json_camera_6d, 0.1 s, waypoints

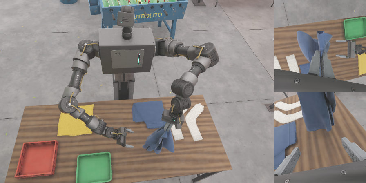R -39 347 1274, 74 38 56, 1 82 -57, 101. L 168 209 992, -22 73 65, -95 -30 1, 5. Base. Camera 2239, 8 -57 -82
{"right": {"position": [-0.039, 0.347, 1.274], "rotation": [0.674, -0.427, -0.603, 0.008, 0.820, -0.572], "gripper": 0.101}, "left": {"position": [0.168, 0.209, 0.992], "rotation": [-0.206, 0.613, -0.763, -0.953, -0.302, 0.014], "gripper": 0.005}, "base": [0.000, 0.000, 0.000]}

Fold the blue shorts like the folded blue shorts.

{"right": {"position": [-0.039, 0.347, 1.274], "rotation": [0.674, -0.427, -0.603, 0.008, 0.820, -0.572], "gripper": 0.101}, "left": {"position": [0.168, 0.209, 0.992], "rotation": [-0.204, 0.614, -0.763, -0.954, -0.301, 0.013], "gripper": 0.002}, "base": [0.000, 0.000, 0.000]}
